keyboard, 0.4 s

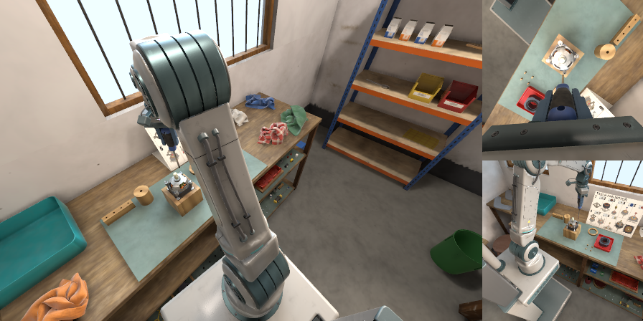R -247 454 518, 1 100 -1, -100 1 3, 31. Base. Camera 781, 0 73 68, 100 0 0

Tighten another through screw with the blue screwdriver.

> d14 r2 s12 q46 x10
